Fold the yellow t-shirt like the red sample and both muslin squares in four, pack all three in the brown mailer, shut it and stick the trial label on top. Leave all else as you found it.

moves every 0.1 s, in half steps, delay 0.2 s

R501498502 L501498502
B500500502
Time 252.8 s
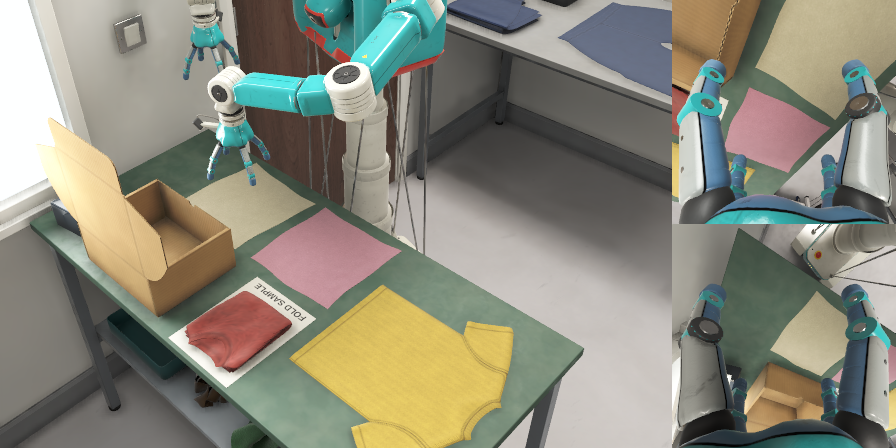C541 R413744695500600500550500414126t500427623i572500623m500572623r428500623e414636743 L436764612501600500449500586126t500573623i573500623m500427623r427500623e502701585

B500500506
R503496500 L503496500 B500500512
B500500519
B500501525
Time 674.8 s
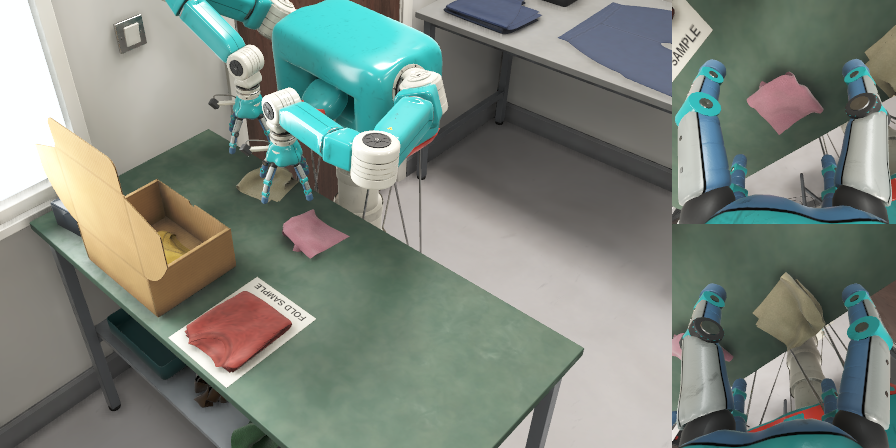C541 R440776659498600498564502577126t500427623i573500623m500573623r427500623e394685701 L464776606498600498423500564126t500573623i573500623m500427623r427500623e513721554

R533512526502508499500 L529512516502508499500
R528510522500506497500 L524510513500506497500
R515506514 L513504508
R506500505
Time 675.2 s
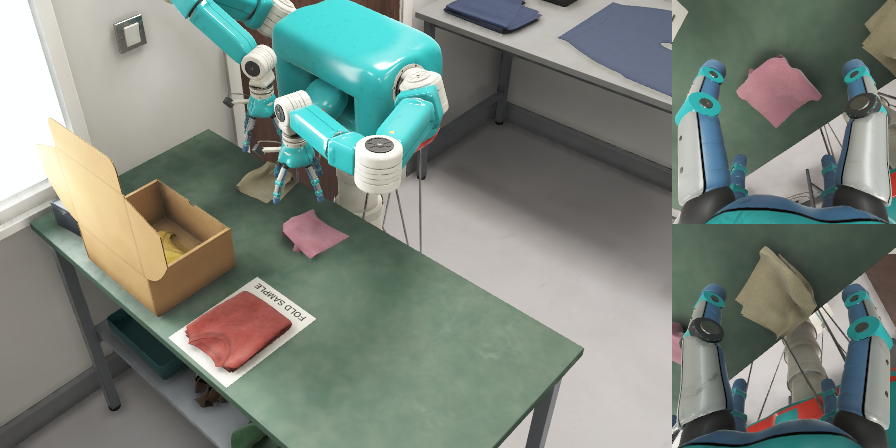C541 R448779665500600500569501573126t500427623i573500623m500573623r427500623e397683697 L471779610500600500427500568126t500573623i573500623m500427623r427500623e514724553

L501498502
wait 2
Li504500499r496500499
Li510500495r489500495
Li518500490r485500492
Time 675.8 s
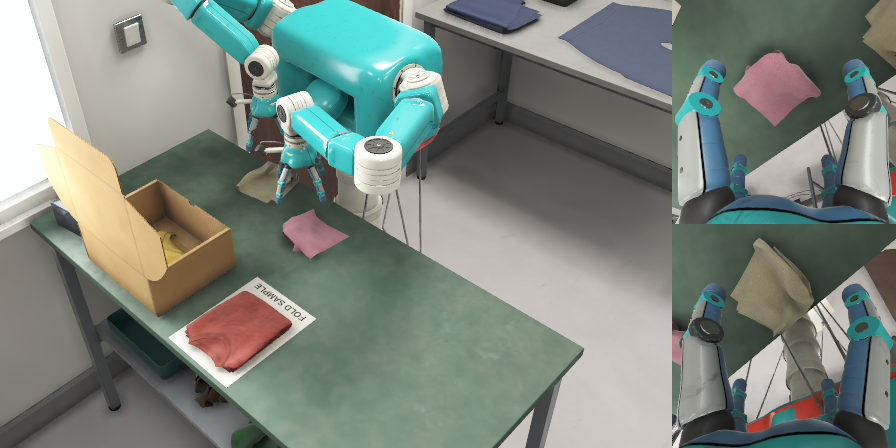C541 R449780667500600499569500572126t500427623i573500623m500573623r427500623e398684695 L472780611501600500428501569126t500573623i573500623m500427623r427500623e514724553

Li515500491r483500488
Li511500493r486500490
Li509500493
Lr495500496
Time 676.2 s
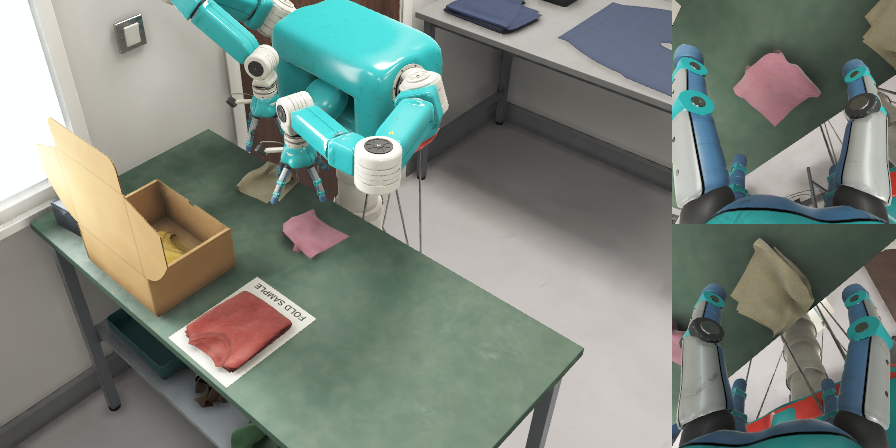C541 R449780666500600499569500572126t500427623i573500623m500573623r427500623e398684695 L472780611501600500428501569126t500573623i589500614m500427623r411500614e514724553

hold
Lt500495500m500504500
L501502502t500488500m500512500r499500499
L500504503t500488500
L500506503t500490500m500510499
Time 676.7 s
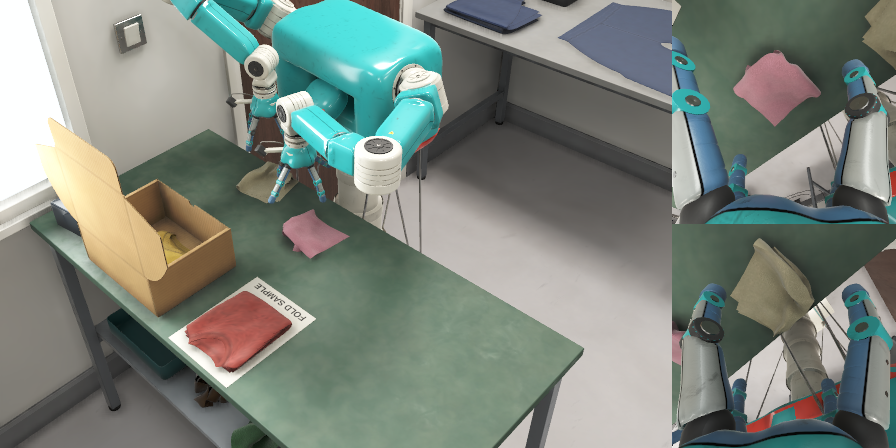C541 R449780666500600499569500572126t500427623i573500623m500573623r427500623e398684695 L472780611501600500428501569126t500572623i596500609m500428624r405500610e514724553

L500508503t500493500m500509499
L501512504t500494500m500510500
L499512506t500495500m500511500
L498512504t500495500m500512500
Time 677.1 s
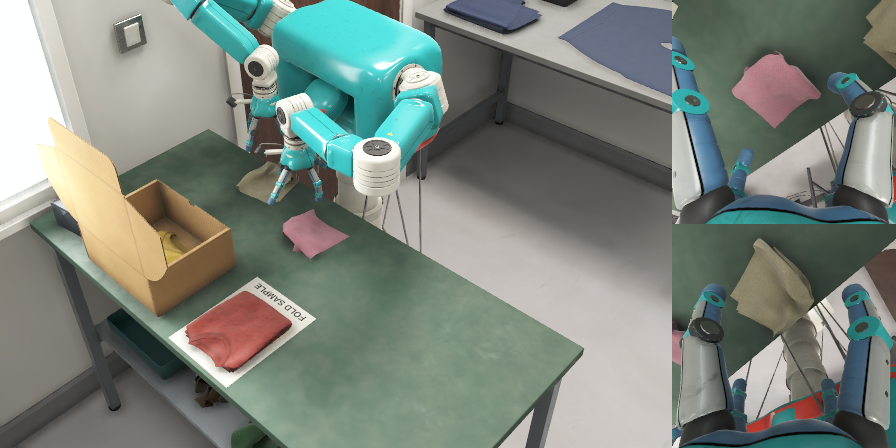C541 R449780666500600499569500572126t500427623i573500623m500573623r427500623e398684695 L472782611501600500428501569103t500558623i596500609m500442623r405500610e514725553

L498514504t500494500m500511500
L499516506501500502500t500493500m500511500
L499516506t500492500m500512500
L499518506t500492500m500512500
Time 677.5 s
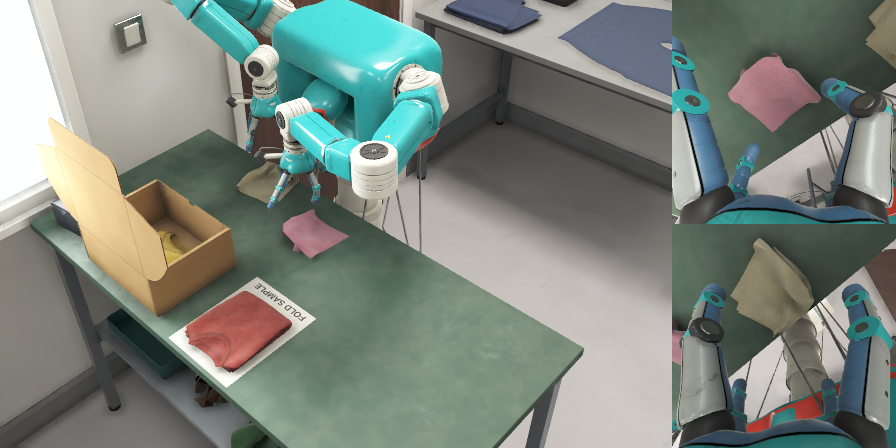C541 R449780666500600499569500572126t500427623i573500623m500573623r427500623e398684695 L471785612501600500428501569083t500552624i596500609m500455623r405500610e512728553

L497518507t500493500m500512500
L497518507t500489500m500506500
L497518507t500488500m500506500
L499518506t500487500
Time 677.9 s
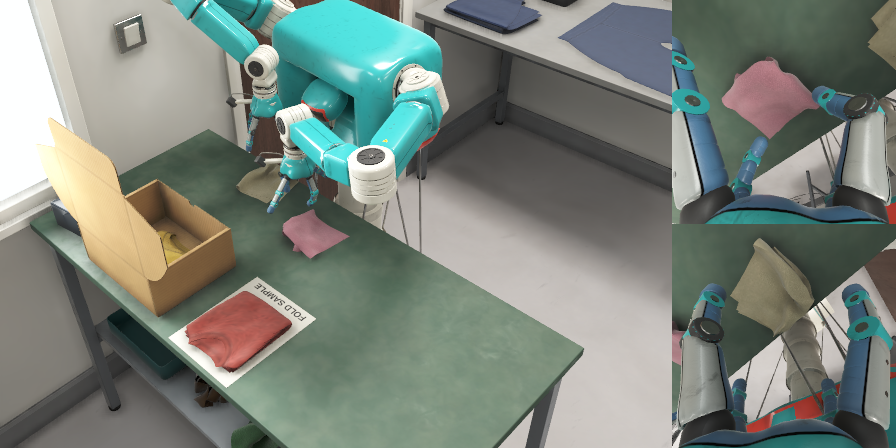C541 R449780666500600499569500572126t500427623i573500623m500573623r427500623e398684695 L471789613500600500428500569061t500542624i596500609m500468624r405500610e511731554

L498518504t500496499m500509498r499500499
L496518505t500487495i498500502m500522491r501500501
L497518507t500498500i500500499m500499500r498500498
L499518506t500499501m500494502
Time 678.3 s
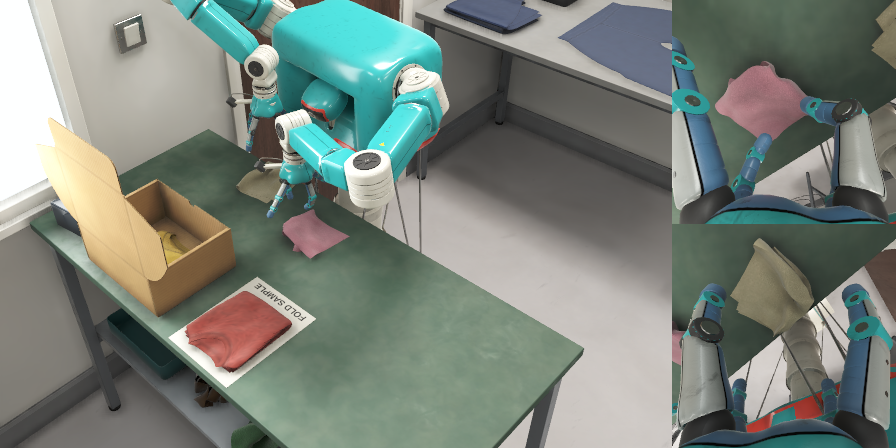C541 R449780666500600499569500572126t500427623i573500623m500573623r427500623e398684695 L470794614500600500427500569042t500529623i596500609m500474623r405500610e510734555

L499516506t500503502
L497516507500500503500i502500498
L499514506i502500498m500498500
L498514504i502500498
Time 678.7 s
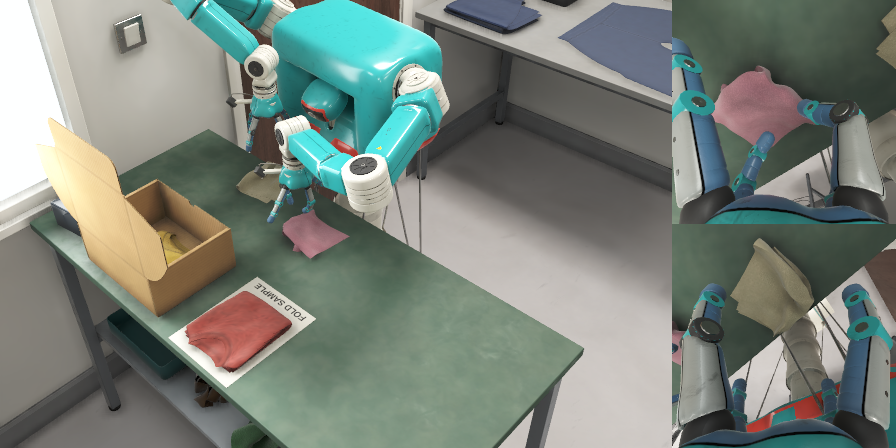C541 R449780666500600499569500572126t500427623i573500623m500573623r427500623e398684695 L469798615500600500428500569037t500527623i593500611m500475623r405500610e509737556

L498512504
L500510503i502500498
L500508503i502500498
L501508504i502500498
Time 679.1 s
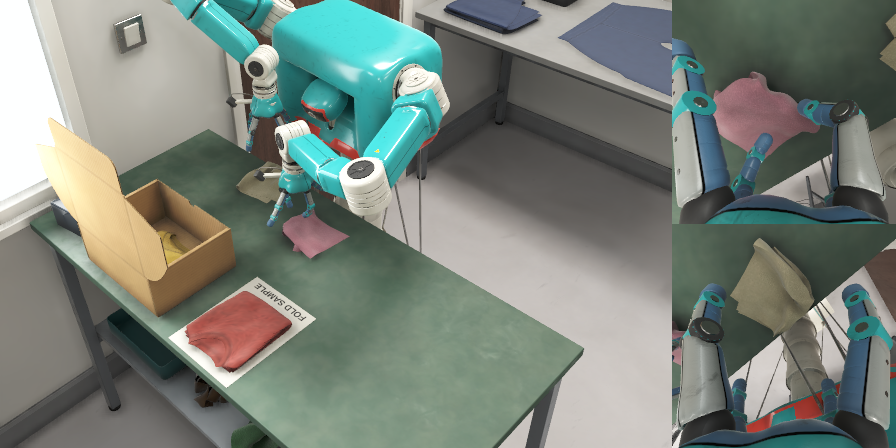C541 R449780666500600499569500572126t500427623i573500623m500573623r427500623e398684695 L468802616500600500428500569039t500527623i592500612m500474623r405500610e508740556

L501506504i502500498
hold
hold
hold
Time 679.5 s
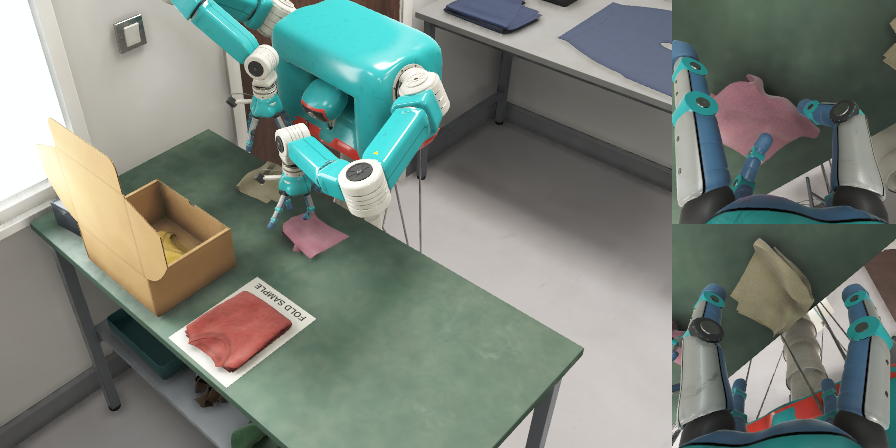C541 R449780666500600499569500572126t500427623i573500623m500573623r427500623e398684695 L468804616499600500428500569039t500527623i591500613m500474623r405500610e508741557

L500502500
L500508500
L501514502
L500516503
L500516503
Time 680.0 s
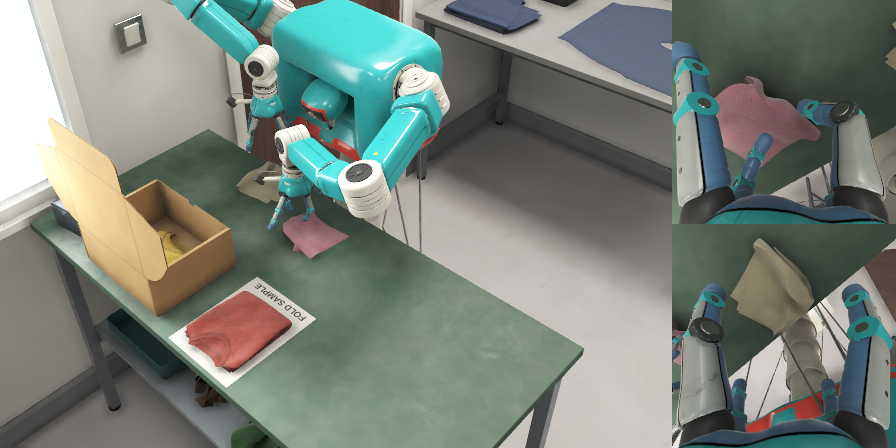C541 R449780666500600499569500572126t500427623i573500623m500573623r427500623e398684695 L468805616499600500428500569039t500527623i590500614m500474623r405500610e508742557

L500518500
L500518500
L501516502
L500512503500502500500
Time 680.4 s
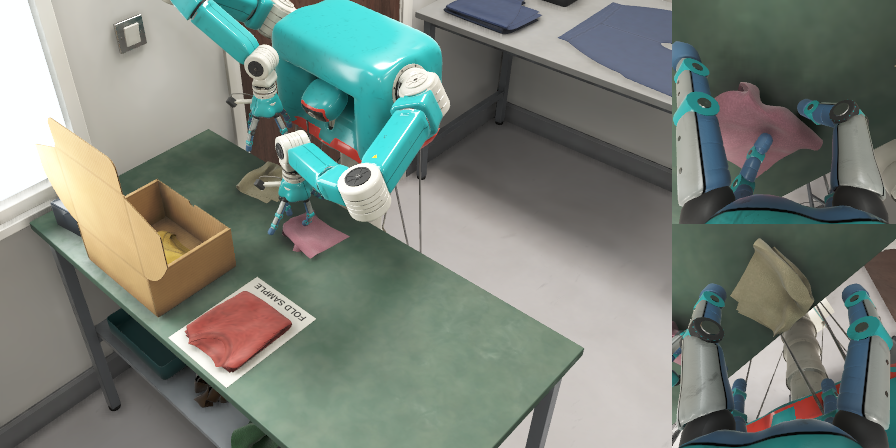C541 R449780666500600499569500572126t500427623i573500623m500573623r427500623e398684695 L468810616499600500428500569039t500527623i590500614m500474623r405500610e508745557

L498508501
L500504500
hold
hold
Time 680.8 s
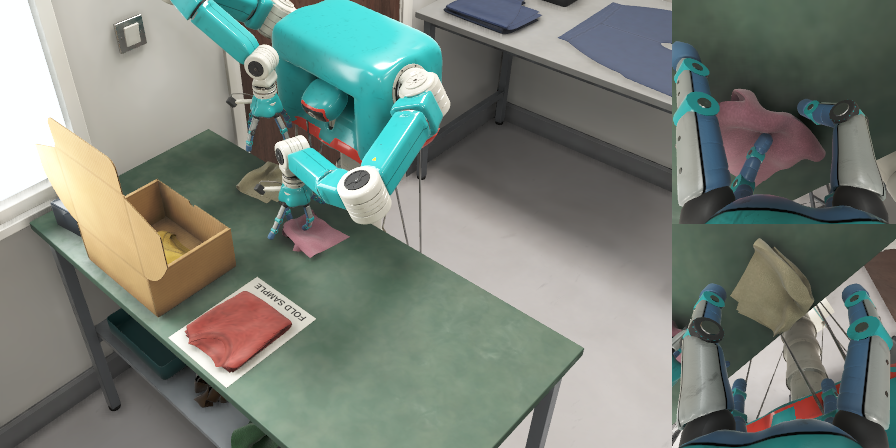C541 R449780666500600499569500572126t500427623i573500623m500573623r427500623e398684695 L467813616500600500428500570039t500527623i590500614m500474623r405500610e508747558

hold
L501498502
L501500502
L501502502
L501504502
hold
L503502500
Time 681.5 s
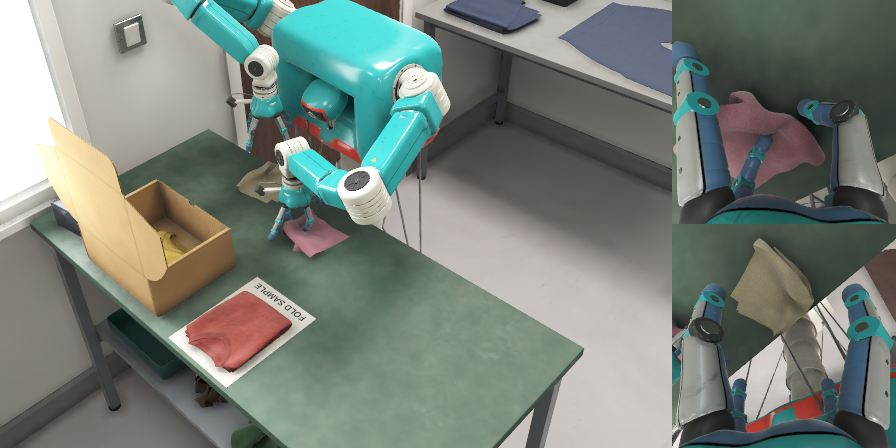C541 R449780666500600499569500572126t500427623i573500623m500573623r427500623e398684695 L468814616500600500428500570039t500527623i590500614m500474623r405500610e508747558

Lm500499501
L501502502
hold
Lm500498502
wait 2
Lt500495500i506500495m500504501
L502502499
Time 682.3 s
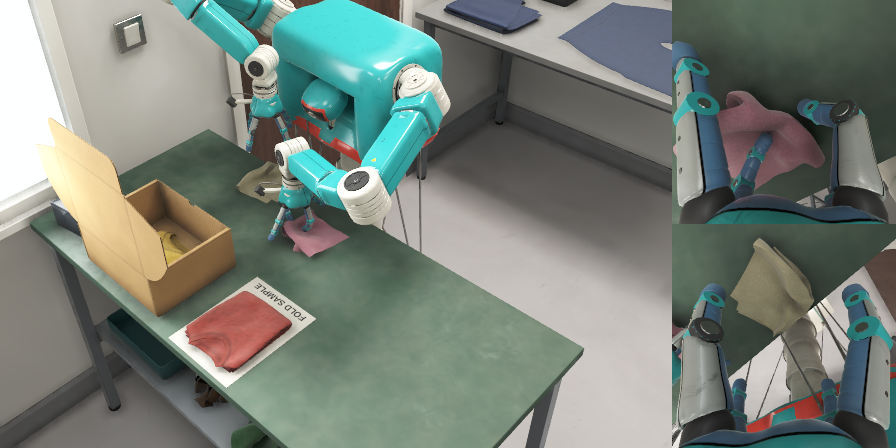C541 R449780667500600499569500572126t500427623i573500623m500573623r427500623e398684695 L468814616500600500428500570039t500527623i590500614m500474623r405500610e508747558

L503502498i506500495m500504500
L503502498t500495500m500505500
L504502499t500495500m500504500
L504502499502498499500m500504500
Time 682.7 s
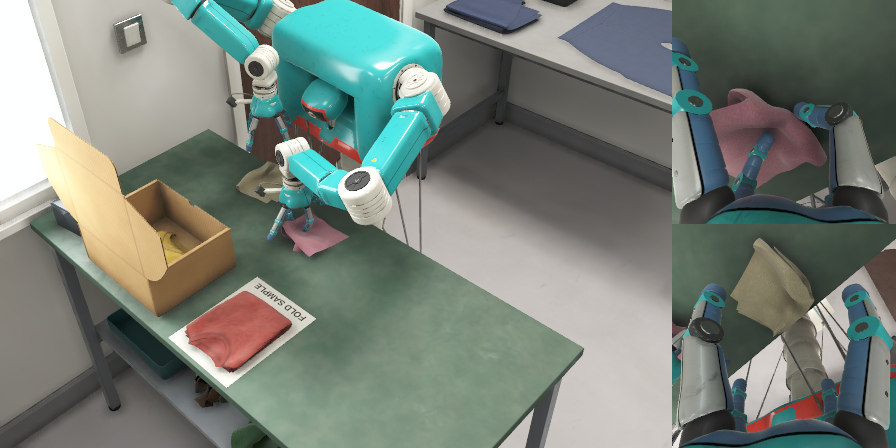C541 R449780667500600499569500572126t500427623i573500623m500573623r427500623e398684695 L468814616500600500428500570031t500522623i595500610m500477623r405500610e508747558

Lt500495500m500503501
L502502499t500495500m500503501
L503502498t500495500m500503501
L504502499t500495500m500503501
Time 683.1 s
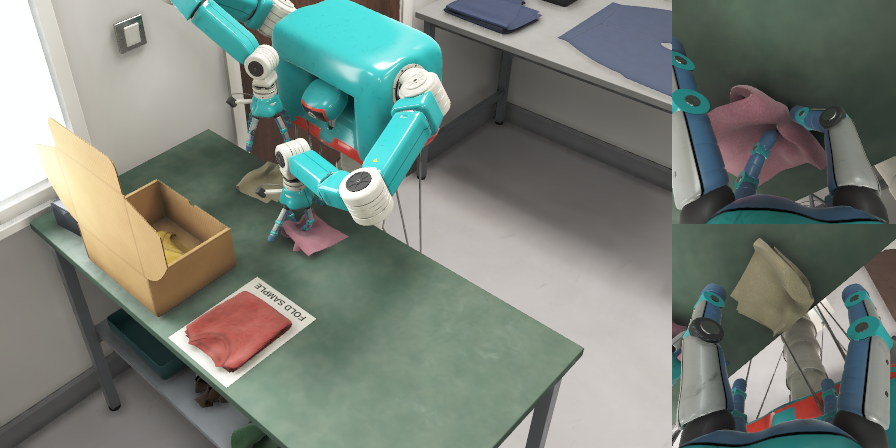C541 R449780666500600499569500572126t500427623i573500623m500573623r427500623e398684695 L468814616501600500428500569020t500516623i596500609m500482622r405500610e509747558

L504502499t500495500m500503501
L503502498t500494500m500503501
L505502497t500494499m500504500
Lt500493499m500504500
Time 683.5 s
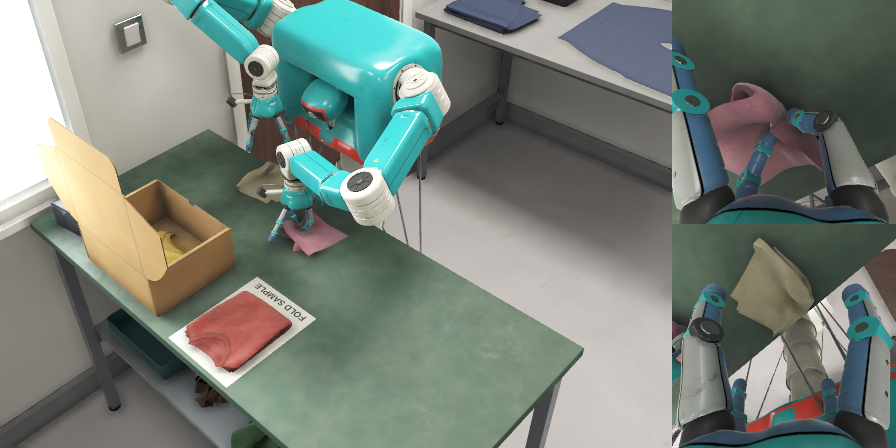C541 R449780667500600499569500572126t500427623i573500623m500573623r427500623e398684695 L469814615500600500428500569013t500512624i596500609m500486623r405500610e509747557

L506502498t500498499m500505500
Lt500497498m500501500r499500499
L505504497t500484490i499500501m500518489r501500500
Lt500472480i496500503m500532474r502500502
